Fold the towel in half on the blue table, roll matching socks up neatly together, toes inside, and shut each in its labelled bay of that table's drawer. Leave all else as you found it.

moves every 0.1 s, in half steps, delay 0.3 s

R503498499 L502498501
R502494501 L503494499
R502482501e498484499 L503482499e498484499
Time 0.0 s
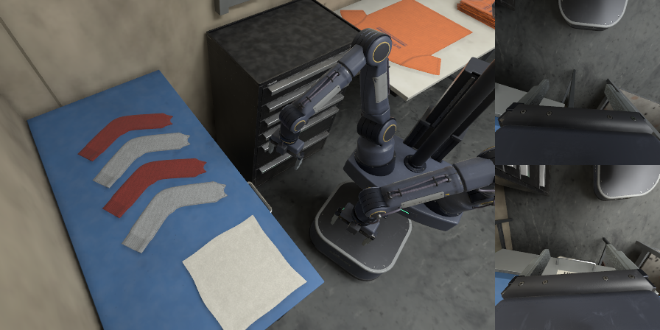C556 R539735414500600500579500438110e595635451 L593745346500600500579500438110e660646353

R503464499e498466499 L503466499e498466499
R503450499e500454500 L502450501e500454500
R503442502e503454502 L504442500e504452500
R503448502e503456502 L502448501e502456501
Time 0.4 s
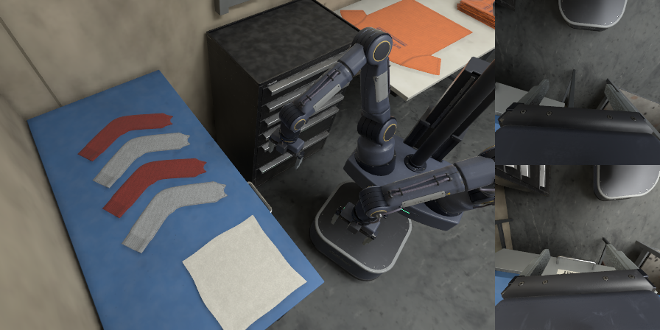C556 R539731414500600500579500438110e596632451 L593742346500600500579500438110e660643353

R503452499e500458500 L502454501e500458500
R503456499e498458499 L502458501e498458499
R502456501e498458499 L503456499e500458500
R502458501e498458499 L503458499e498458499
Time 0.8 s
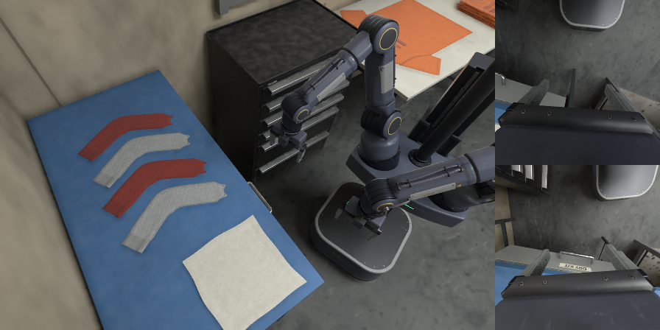C556 R539722415500600500579500438110e596625451 L593732346500600500579500438110e661636353

R503464499e496458495 L503464499e497460498
R503476499e494466494 L503478499e494468499
hold
hold
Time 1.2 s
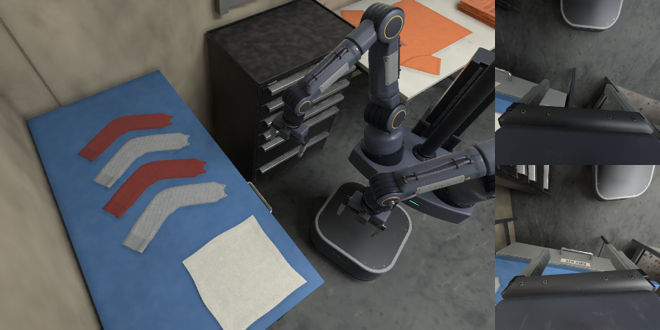C556 R539713414500600500579500438110e596616451 L593724346500600500579500438110e660627353

L503498502
hold
hold
B502499499
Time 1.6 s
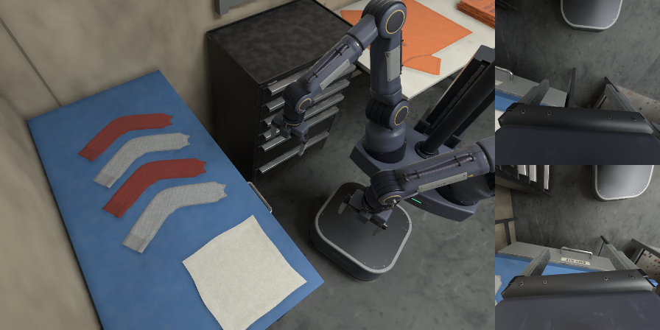C556 R539711414500600500579500438110e595612450 L593723346500600500579500438110e659623353

B508495496
B516488491
L498500499 B525481485
B533476480
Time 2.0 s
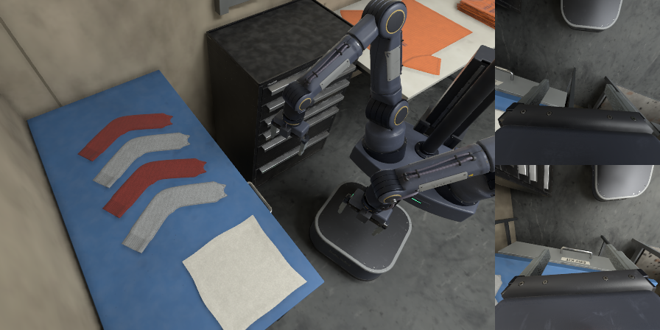C556 R539711414500600500578500438110e595612450 L592722346500600500578500438110e659623353

B540471476
B546467473
B551462470
B555459467
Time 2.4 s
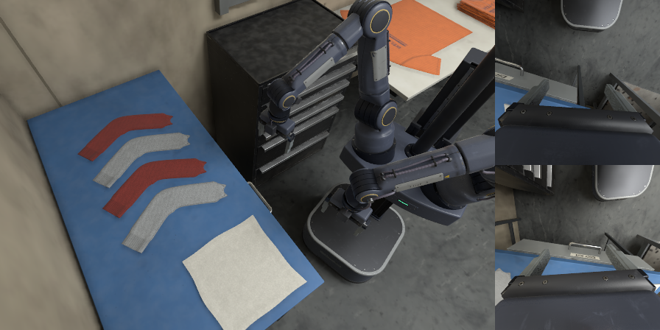C556 R525711417500600500575500434110e585612450 L576722346500600500576500434110e645623350

B557457466
B558457465
B558457465
B556458466
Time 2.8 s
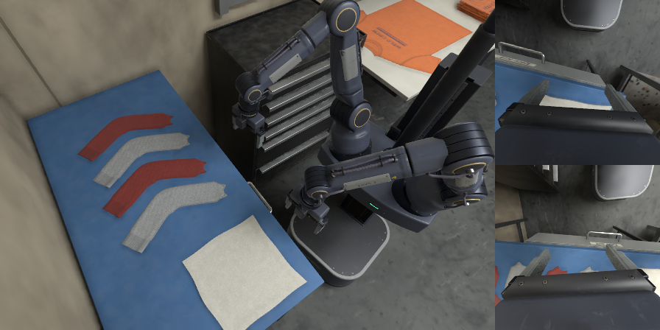C556 R496711425500600500569500427110e557612452 L540722349500600500569500427110e607623346

B551462470
B546466473
R506496500 B541470475
B534475480
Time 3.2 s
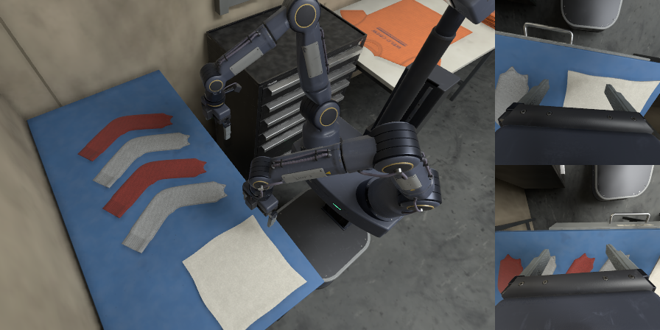C556 R470711435500600500561500421110e534612457 L506722356500600500561500421110e573623346

B527480484
B518487490
B509494494
hold
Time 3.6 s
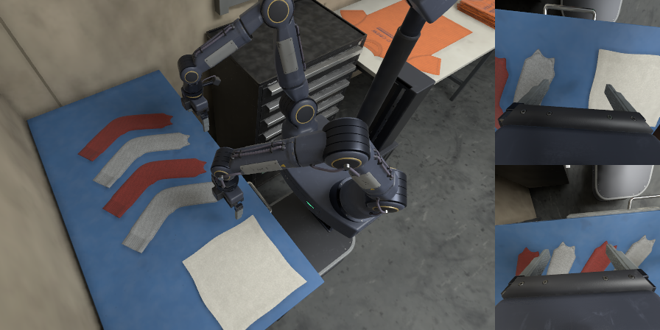C556 R453711443500600500556500417110e519612461 L484722362500600500556500417110e551623348

hold
hold
hold
E504501
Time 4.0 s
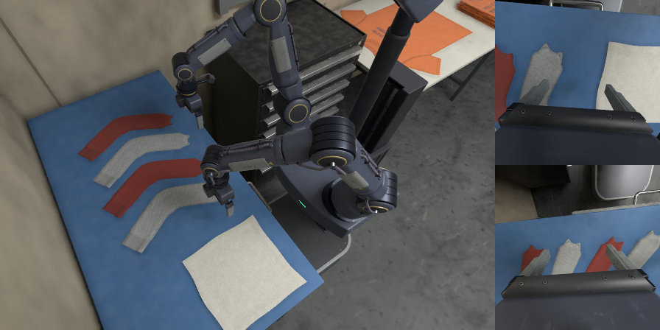C556 R452711444500600500556500417110e517611461 L482722363500600500556500417110e548623348

E524505
E552511
E576516
E582517
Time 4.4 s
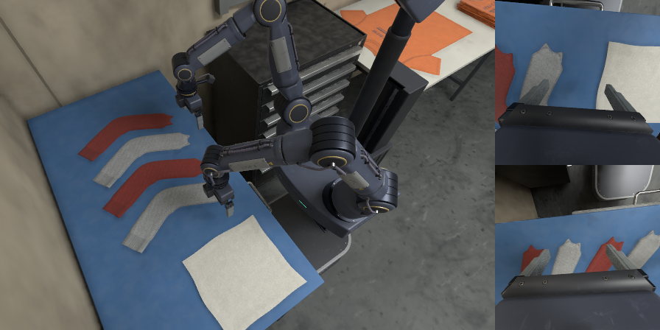C556 R451711444500600500556500417110e516612461 L481722363500600500556500417110e547623349

E563513
hold
hold
hold
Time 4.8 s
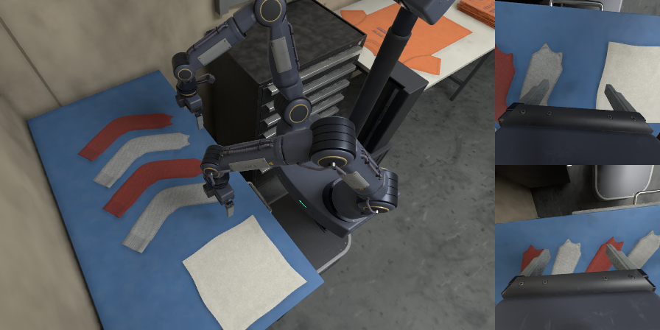C556 R451711444500600500556500417110e516612461 L482722363500600500556500417110e547623349

hold
hold
hold
R508500484500494500493 L508498488500506500493
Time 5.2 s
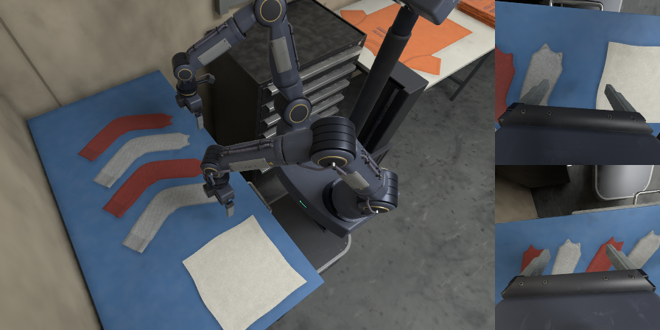C556 R451711444500600500556500417110e516612461 L482722363500600500556500417110e547623349

R515502464500486500486 L514500476500514500486
R523508434500474500500 L522502457500524500500
R530512409500464500478 L529504442500534500478
R535514391500456500500 L535504430500542500500
R538514386500454500493 L537504426500544500493
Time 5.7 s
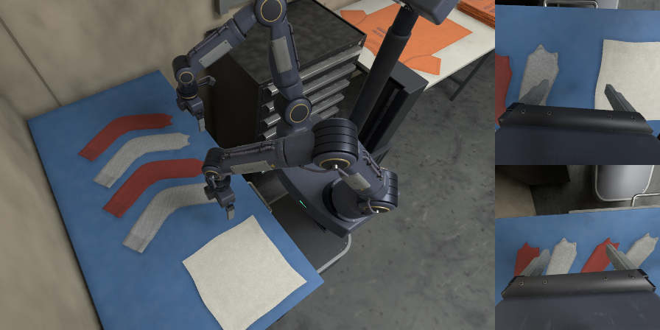C556 R453712440500600500561500421105e516612461 L483722360500600500550500413106e548623347

R539516381499454502500 L538504422500546500500
R539516381499452502493 L538504422500546500493
R540516380500452500500 L538504422500546500500
R537516380500454500493 L537506424500544500493
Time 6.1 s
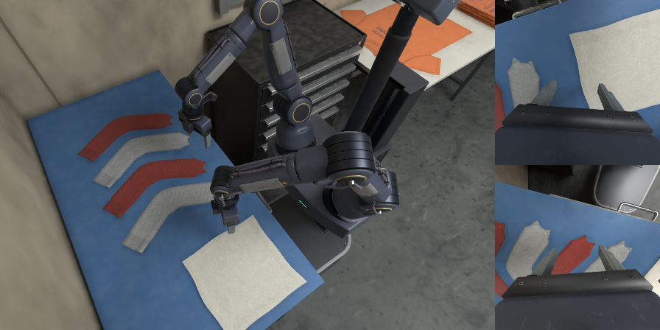C556 R460715417500600500582500443081e512612457 L490724345500600500523500403081e553621337

R536516382498454499500 L537506424500544500500
R537516380498452499492 L538504422500546500492
R539516381498452499500 L538504422500546500500
R539516381499452502493 L538506422500546500493
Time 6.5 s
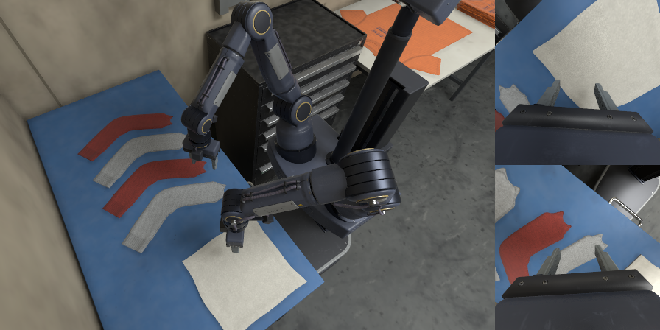C556 R468719390500600501597500477067e502615443 L498725327500600500487500401067e562621325

R539516381499452502500 L538506422500546500500
R538516383499452502493 L536504425500546500493
R537516380498452499500 L537504424500546500500
R537516385498454499497 L536504425500546500497
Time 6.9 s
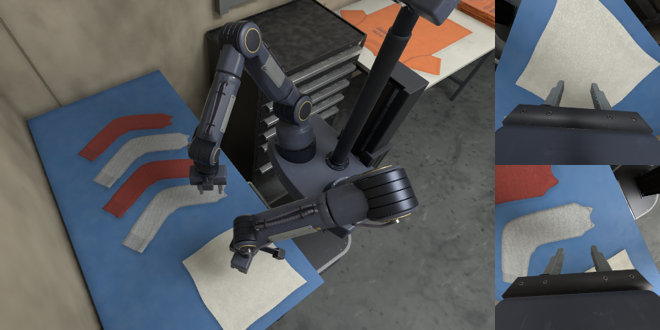C556 R475723365500600501599500512052e496621427 L505726311500600500455500410052e569622316

R536516389498456499500 L536504428500544500500
R532516399499458502500 L532504435499540502500
R523510426499470502500 L525502452497530501500
R516506451499480502500 L516500470498520499500
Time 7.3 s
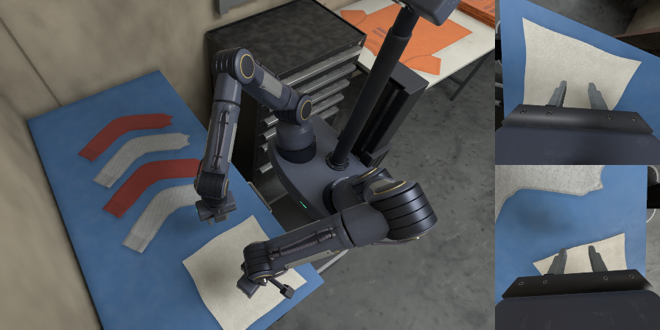C556 R482726344500600501592499540042e493627413 L511727297500600501432501427042e574623311

R508502477497490501500 L509500487
L502500497500502500500
hold
R501498503500500500500
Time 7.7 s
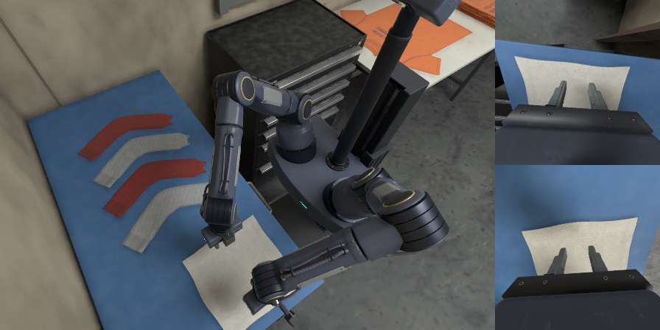C556 R486728329500600501582500558042e493635400 L516728288500600500419500441042e578625307

hold
hold
hold
hold
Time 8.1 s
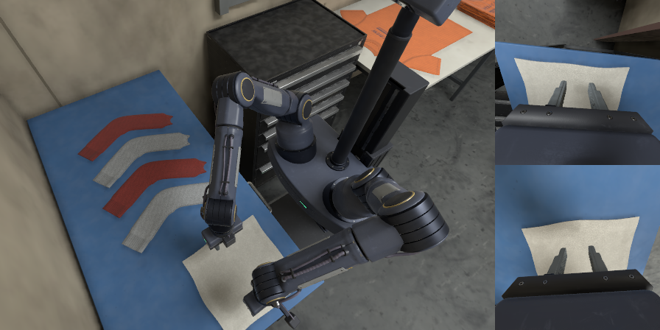C556 R486728329500600500581500558042e493635399 L516728288500600500419500441042e578625306

R501498506 L501498506
R501496506 L501496506
hold
R501498503
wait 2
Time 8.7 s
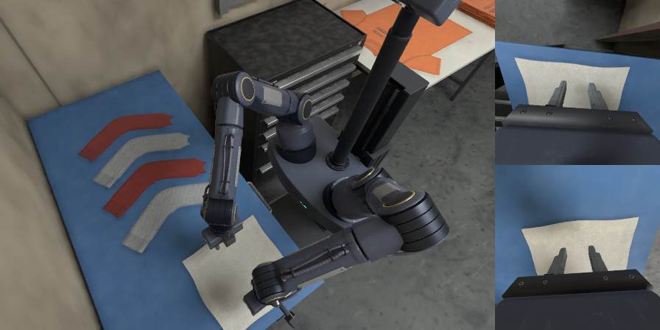C556 R486728329500600500581500558042e493635400 L516728288500600500419500441042e578625307

R501512503 L501510506
R501532506 L501532513
R502550508 L502550518
R501554510 L501554520
R502550508 L500548517
R499538504 L502536511
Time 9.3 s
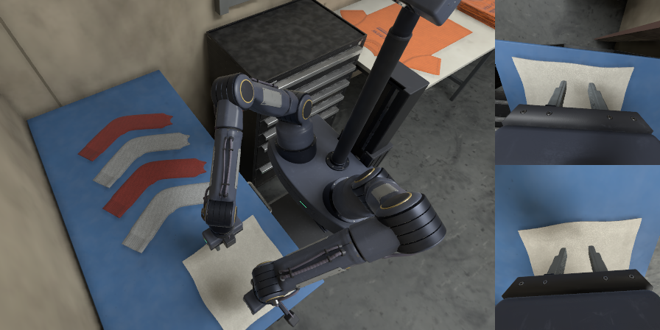C556 R486732330500600500581500558042e493636399 L516732289500600500419500441042e577626306

R502524501 L502524504
R502516501 L502516501
R502512501 L501512503
R501512503 L501510503
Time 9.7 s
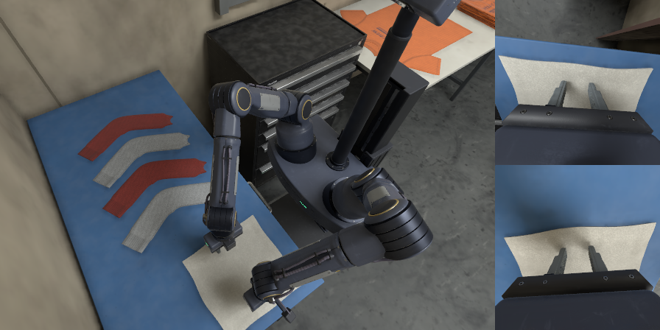C556 R486742331500600500581500558042e491640396 L516742292500600500419500441042e572629304

R501512503 L501510503
R501510503
R501508503 L501506503
hold
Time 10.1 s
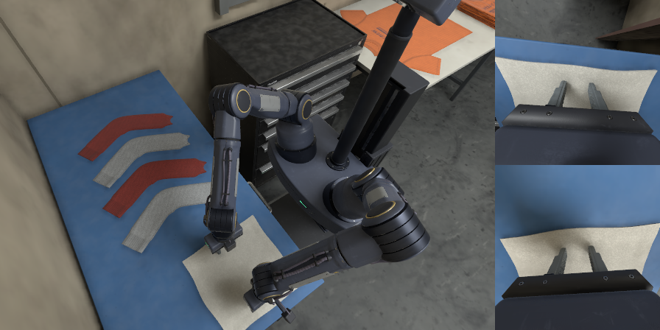C556 R486744331500600500581500558042e491641395 L516744292500600500419500441042e571630303

R501506503500500500490 L501506503500500500490
R502506501500500500490 L499506504500500500490
R503506499500500500490 L499504504500500500490
R503506499500500500490 L499504504500500500490
R504506501500500500490 L499504504500500500490
R504506501500500500490 L501506506500500500490
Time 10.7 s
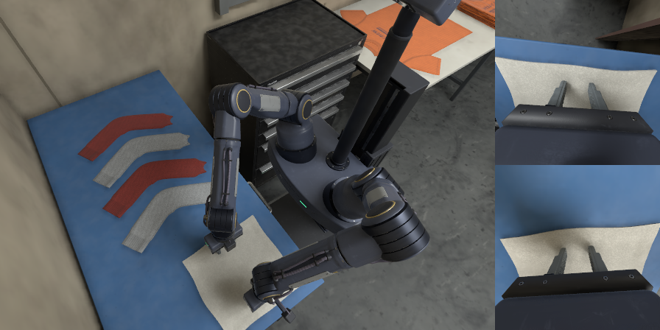C556 R486743331500600500581500558037e491641395 L516744292500600500419500441039e571630304

R504506501501500498490 L501506506503500499490
R502506501501500498490 L502504504503500499490
R502506501500500500490 L501506503500500500493
R503506502500500500493 L501506503500500500495
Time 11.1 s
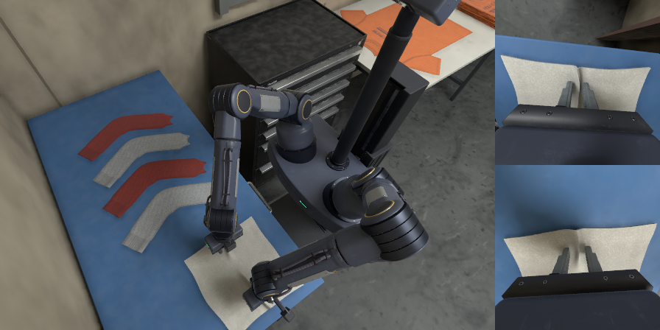C556 R486743330499600500581501558023e491641395 L515744292500600499419500441019e571630304

R503506502500500500493
hold
hold
R501494503 L503494502500500500490
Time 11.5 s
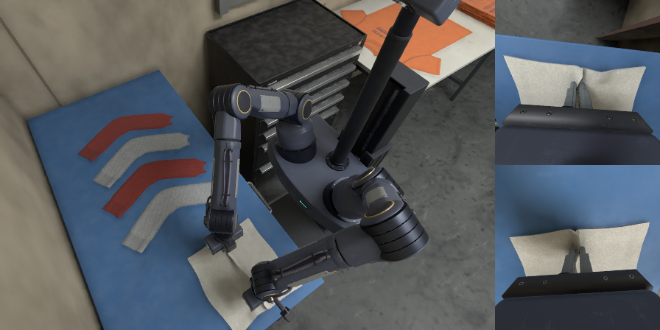C556 R487743330500600500582500558006e491641395 L515744292500600500419500441005e571630304

R501480503500498500490 L504480501
R498456503 L503454499
R498428503 L501428498
R496408502 L498408496
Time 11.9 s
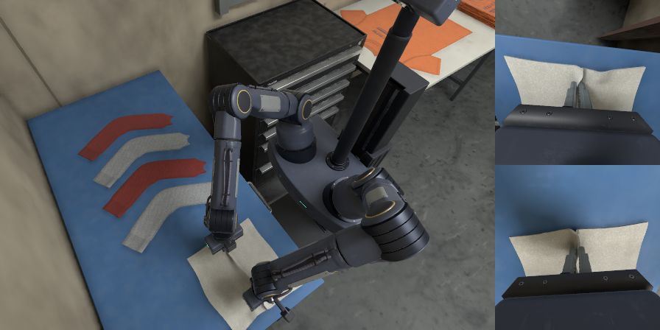C556 R486743330500600500581500558005e491641395 L516743292500600500419500441004e571630304

R496398499 L498398496
R496398499 L497398498
R496402499 L497402498
R497426501 L496426499
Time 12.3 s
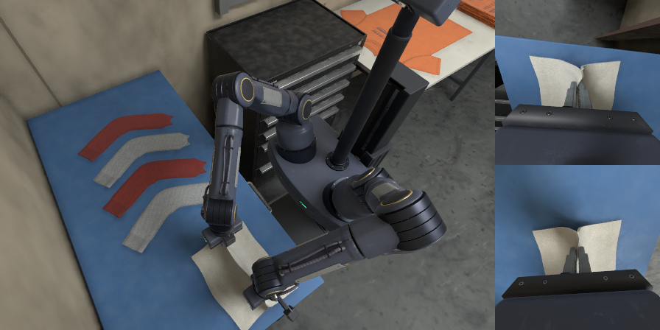C556 R486728330499600500581501559005e493635400 L515728291500600500419500441004e577625307

R497454501 L497452501
R497476501 L500476500
hold
hold
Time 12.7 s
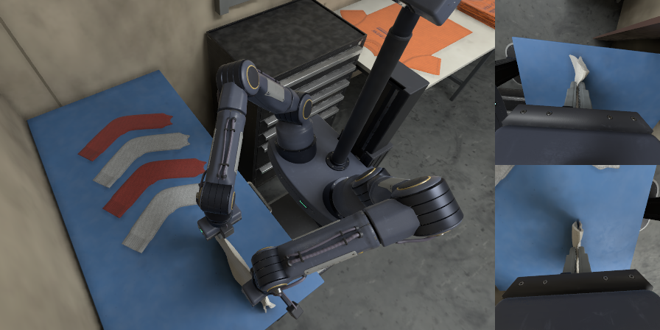C556 R485710329500600500581500559005e496629404 L514710291500600500419500441004e583620312

hold
hold
hold
hold
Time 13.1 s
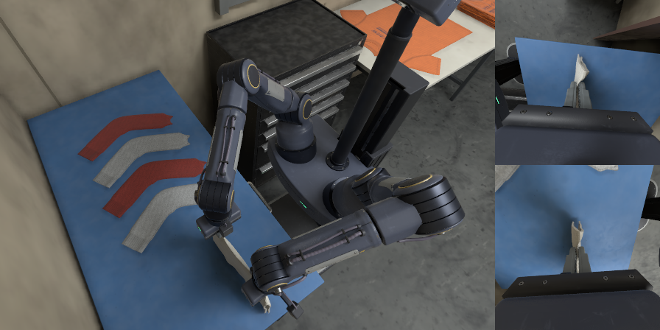C556 R485709329500600500581500559005e496629404 L515709290500600500419500441004e584619312

L502500501
hold
hold
hold
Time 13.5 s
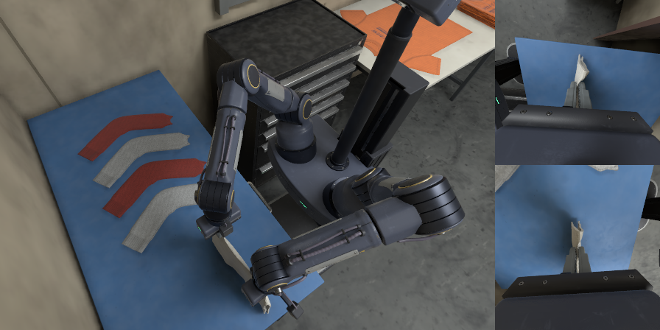C556 R485709329500600500581500559005e496629404 L515709290500600500419500441004e584619312

hold
hold
hold
hold
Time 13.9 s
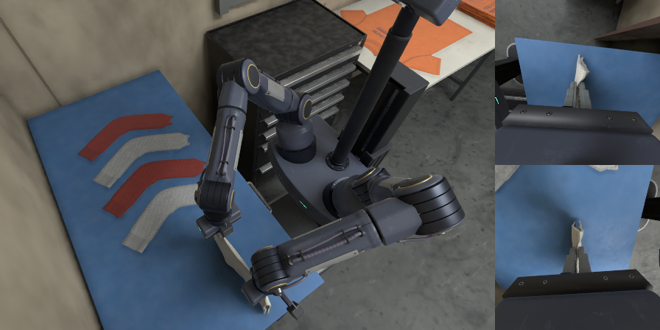C556 R485709329500600500581500559005e496629404 L515709290500600500419500441004e584619312

hold
hold
R509508508499500502500 L509508508496500502500
R517520514497500505500 L517520514494500506500
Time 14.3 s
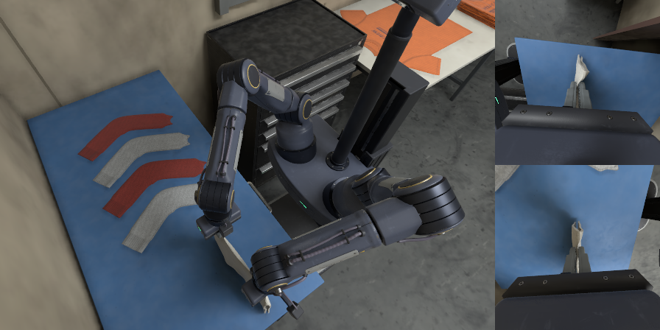C556 R485709329500600500581500559005e496629404 L515709290500600500419500441004e584619312

R531534526492500509500 L532534524492500509500
R544546535488498514500 L545546533490500515500
R558554544488498518500 L558554544488500518500
R564556548487500520500 L564558545484500520500
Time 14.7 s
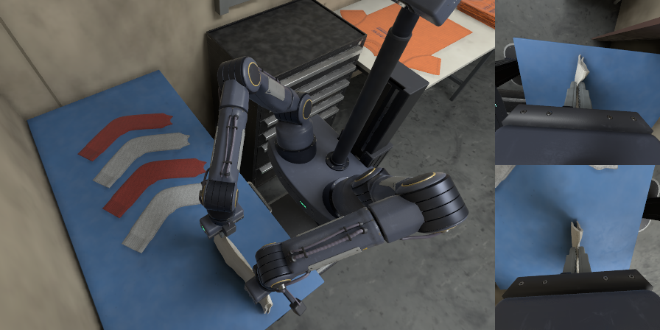C556 R488713332496600498581504558005e498627407 L518713293497600497419496441004e587618314

R562556547485500519500 L562558544484500520500
R556556545485500519500 L559556542485502519500
R548554540488500518500 L549552538489500517500
R539546531490500515500 L540544530490500515500
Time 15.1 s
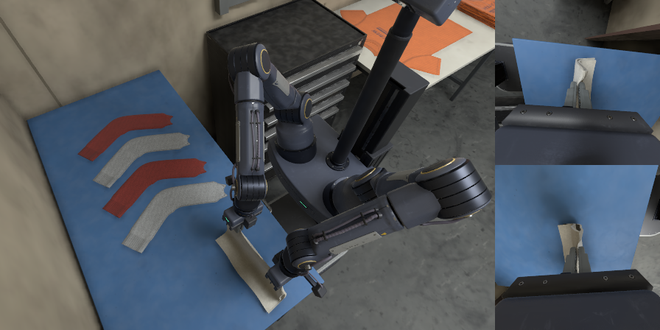C556 R498723339485598489579518558005e503622410 L528723300485598488420481442004e594615318

R531540526492500512500 L532540524491500511500
R524532521494500508500 L525532520493500507500
R519528518496502507500 L523526516494500506500
R517524514496502507500 L520524513496500507500e478506490
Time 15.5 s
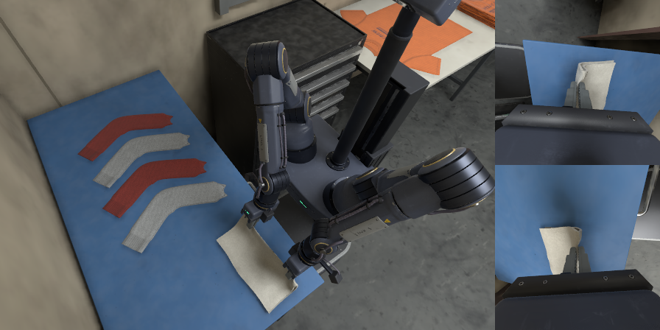C556 R508734346474595481576532556005e514618407 L538734307474595481423468445004e596613322

R515522513497500505500e529504478 L515520513
R511516512498500503522e521504483 L511514509497500505522
R508508510e513502492 L506506506
R506500506499500502500e508498498 L505500503
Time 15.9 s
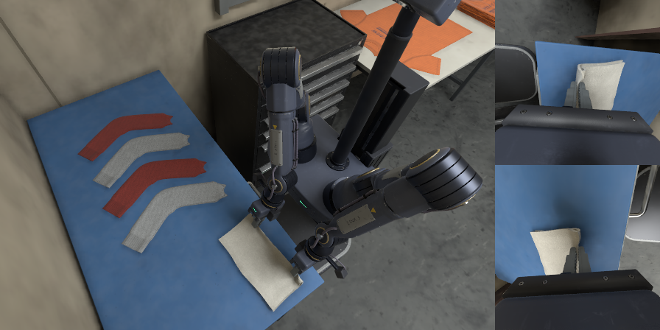C556 R512740349470593478575538555005e523618400 L543740310470593478425463446004e590613321

hold
R501496503
L499496502
R502498501
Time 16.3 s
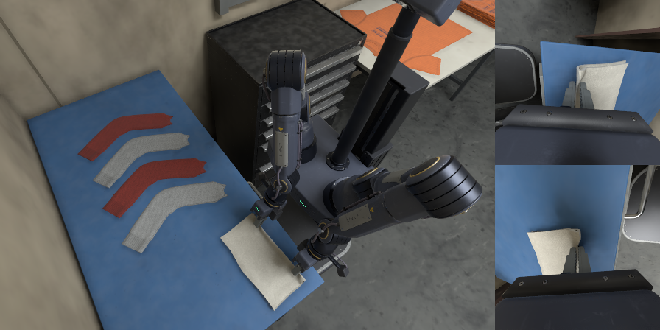C556 R513741350469592477575538554011e525618399 L544741311469592477425461446016e590615319

hold
hold
hold
R504490505501500498503 L507492504501500498503
